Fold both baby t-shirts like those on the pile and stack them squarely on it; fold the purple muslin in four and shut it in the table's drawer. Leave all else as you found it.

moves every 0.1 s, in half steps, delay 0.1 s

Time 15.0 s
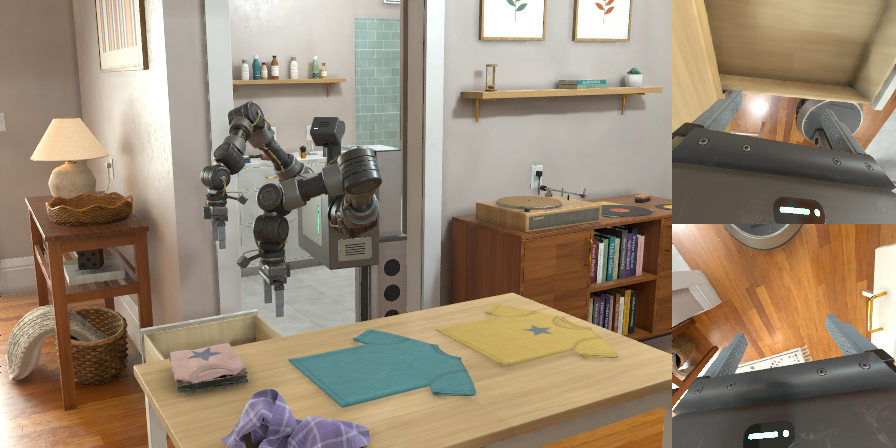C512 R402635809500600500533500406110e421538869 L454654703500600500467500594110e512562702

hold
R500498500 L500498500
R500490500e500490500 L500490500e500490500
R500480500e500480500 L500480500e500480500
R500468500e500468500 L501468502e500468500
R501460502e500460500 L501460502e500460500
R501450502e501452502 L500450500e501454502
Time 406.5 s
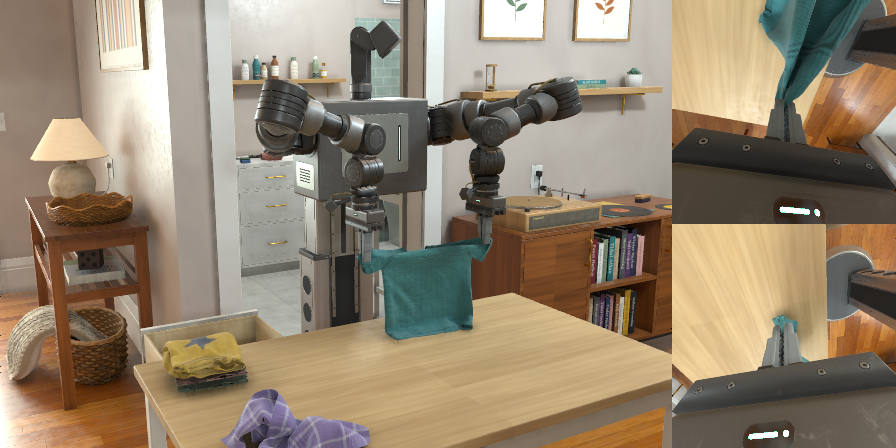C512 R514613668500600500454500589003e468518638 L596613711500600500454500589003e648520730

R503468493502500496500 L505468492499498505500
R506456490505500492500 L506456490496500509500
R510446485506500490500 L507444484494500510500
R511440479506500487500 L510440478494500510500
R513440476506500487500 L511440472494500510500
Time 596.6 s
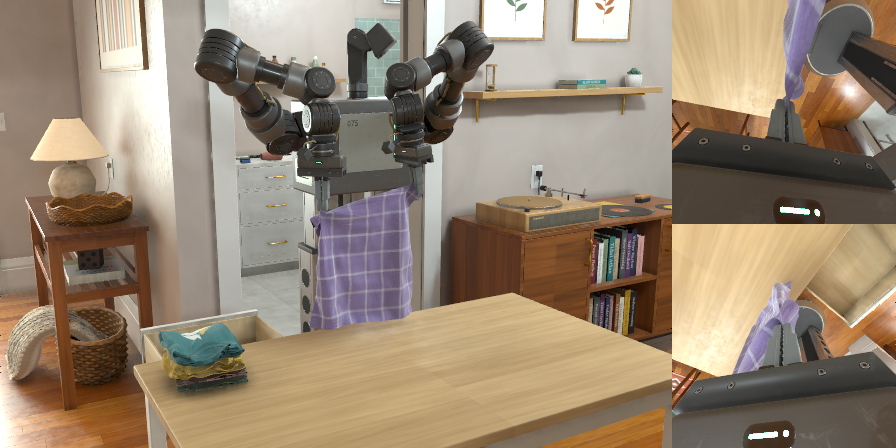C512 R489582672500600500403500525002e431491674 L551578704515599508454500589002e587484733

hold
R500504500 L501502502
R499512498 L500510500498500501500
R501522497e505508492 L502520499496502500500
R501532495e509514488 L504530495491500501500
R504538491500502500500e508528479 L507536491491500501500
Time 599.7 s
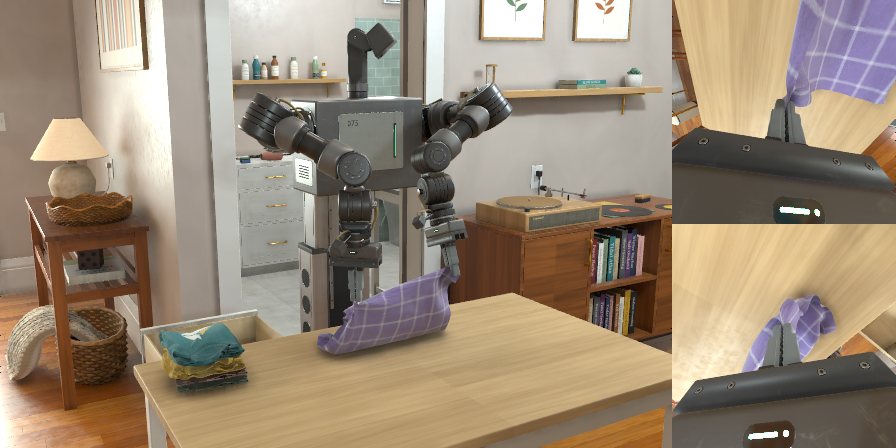C512 R508628635500600500403500526002e458526656 L569624667518593469458536583002e597524718

R514530468e524538497 L518530471492502498500e511544496
R511526472 L517526474492500498500e509532499
R508518479 L512518481495500499500
R503512486 L509510488
R500506493 L504504495497500499500
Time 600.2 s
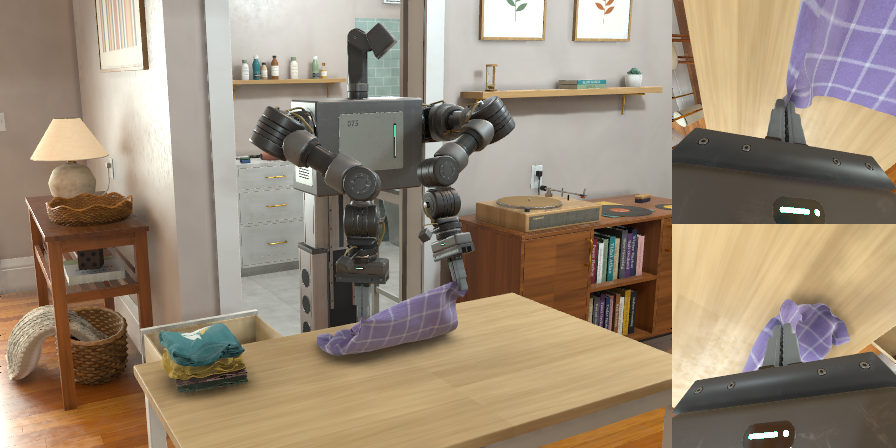C512 R511635628500600500403500526002e464534655 L573631660519591464459541581002e599533717

hold
hold
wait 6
R497494502 L502494503
R495486508 L500486507502500499500
R492472514 L498474515504500500500
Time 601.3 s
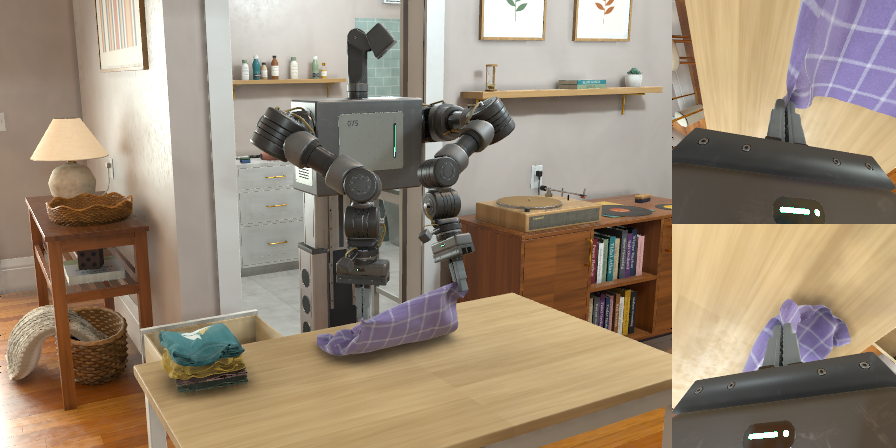C512 R511635629500600500403500526002e464534655 L573630660519591463459542581002e599533717

R489462521 L493462523505500501500
R486450527 L491452528505500501500
R484444533 L489444532507498500500
R484442535501500502500 L489444537509498499500
R485444537 L488444538510498501500e499450510
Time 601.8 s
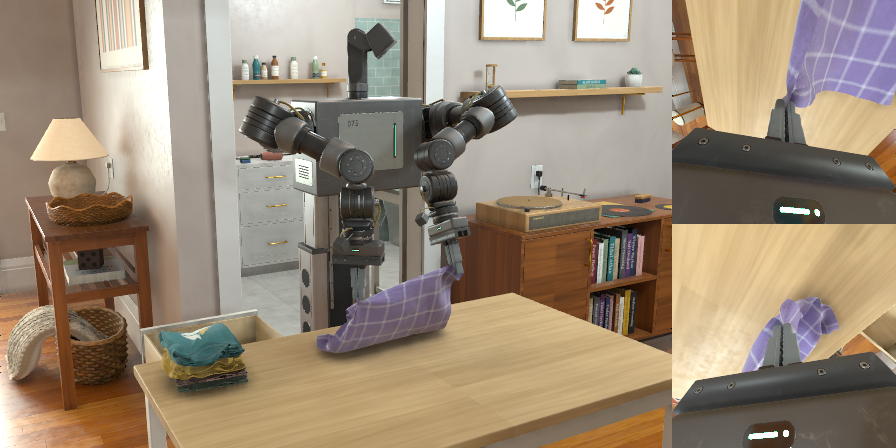C512 R508624635500600499403501526002e458528655 L570620667519593467458537583002e600525718

R485444537 L488444538510500501500
R483444538 L486444539508500502500
R481444539501502502500 L486446539508498502500
R481444539 L486446539508498502500
R482444541 L487446540510498501500e487438517
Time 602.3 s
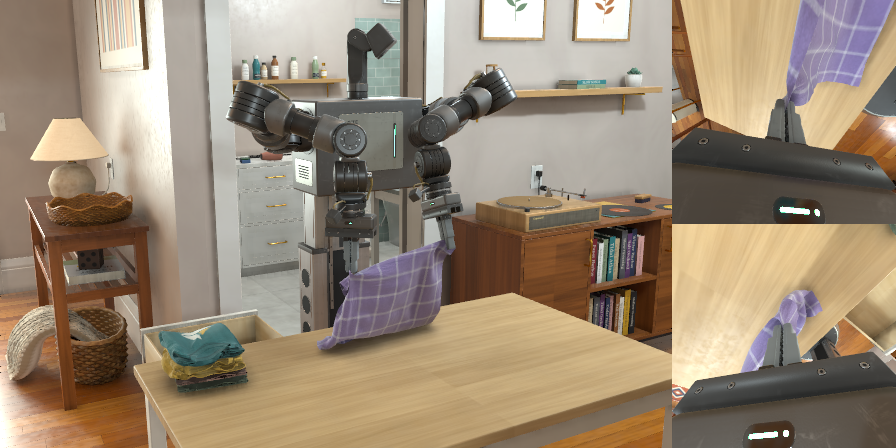C512 R505611644500600500403500526002e450519657 L567607676517595474457531585002e600514721

R482444541503500501500 L485446541510500501500e482432520
R482442541504500502500 L483444542512500500500e487440522
R481440542505502501500e480448521 L483440542513500502500e494452522
R482438544507502503500e481436527 L486438543513498502500e494446525
R483438545508502502500e479442527 L484438544511498503500e488436530
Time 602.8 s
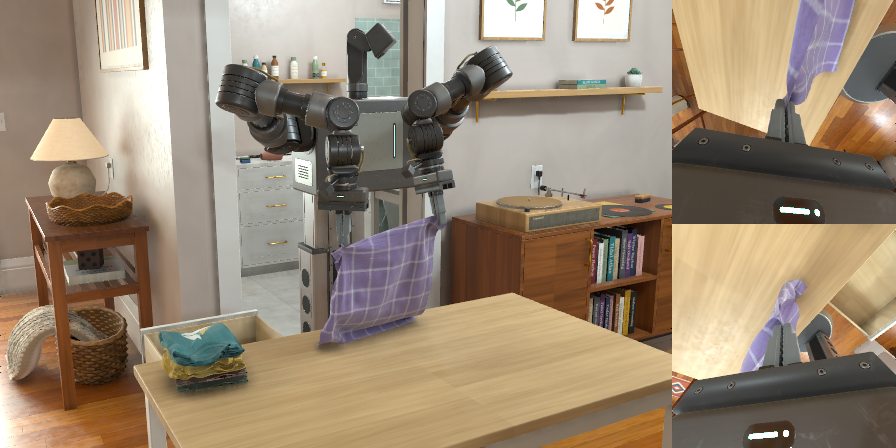C512 R500597654500600502403499526002e444510661 L562593686516597483456523587002e598501726

R481440546 L484442547511500503500e486440532
R479444547505500501500 L482446548513500502500
R478454548505500501500e477464523 L480456549513500502500
R478466548508500502500e480460526 L479466550513500502500
R478478553511502503500e478470522 L480478552511500503500
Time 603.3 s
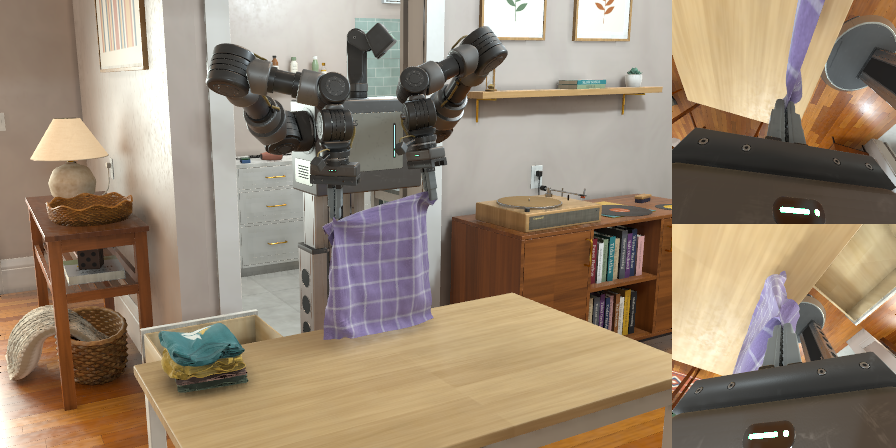C512 R496584665499600507403497525002e438499667 L558580697515599492455514588002e596488733

R476486558511502503500 L478488557511498503500
R474492562513500502500 L477494563509500504500
R470494567515500502500 L472494566509500504500
R468496568515500502500 L470496567509500504500
R468496568514502503500 L471498569509500504500
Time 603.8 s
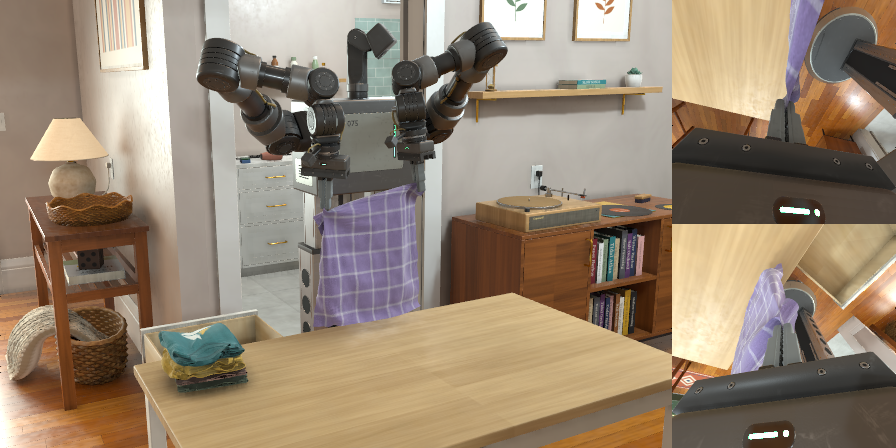C512 R490581680498598517403493525002e432496670 L552577712512599499455506589002e596485735

R470496567514502503500e471502510 L473500567508500505500
R474500562514500503500e474502506 L474502562508500505500
R476514558513500502500e480510502 L476514558
R477528551511500503500e492492507 L478528553
R482542541508500502500e523444523 L481542539
